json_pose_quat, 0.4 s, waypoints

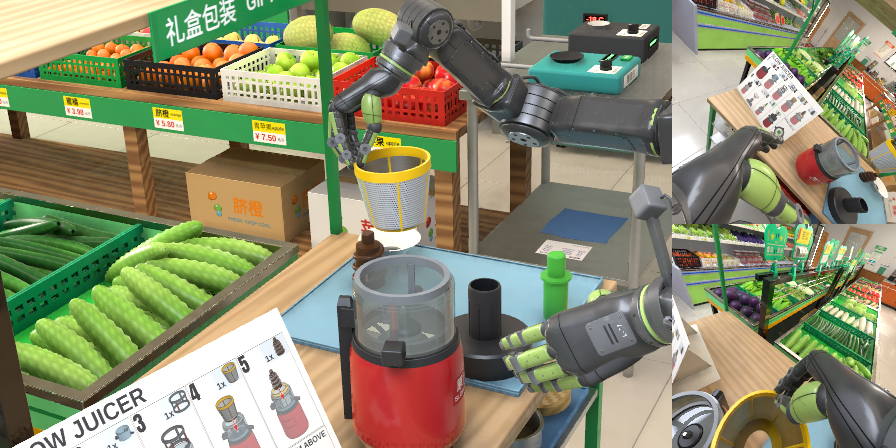R 577 -178 367, 0 36 -93, 99 -11 -5, 0, tips 15 42 123, 21 53 126, 4 53 124, -12 47 121, -27 49 109. L 333 285 346, 15 -88 -45, -89 -32 32, 96, tips 15 12 123, 21 -106 124, 4 -106 125, -13 -107 122, -28 -104 102. Base. Camera 453 1290 905, 10 -91 -40, -99 -8 -6
{"right": {"position": [0.577, -0.178, 0.367], "rotation": [0.140, -0.735, -0.652, -0.121], "gripper": 0.000, "thumb": [0.015, 0.042, 0.123], "index": [0.021, 0.053, 0.126], "middle": [0.004, 0.053, 0.124], "ring": [-0.012, 0.047, 0.121], "little": [-0.027, 0.049, 0.109]}, "left": {"position": [0.333, 0.285, 0.346], "rotation": [0.407, 0.740, -0.419, 0.332], "gripper": 0.096, "thumb": [0.015, 0.012, 0.123], "index": [0.021, -0.106, 0.124], "middle": [0.004, -0.106, 0.125], "ring": [-0.013, -0.107, 0.122], "little": [-0.028, -0.104, 0.102]}, "base": [0.000, 0.000, 0.000]}

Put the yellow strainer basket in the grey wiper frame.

{"right": {"position": [0.567, -0.081, 0.394], "rotation": [0.121, -0.734, -0.655, -0.134], "thumb": [0.021, 0.080, 0.099], "index": [0.019, 0.026, 0.112], "middle": [0.005, 0.043, 0.119], "ring": [-0.012, 0.044, 0.119], "little": [-0.027, 0.050, 0.109]}, "left": {"rotation": [0.405, 0.742, -0.416, 0.334]}}
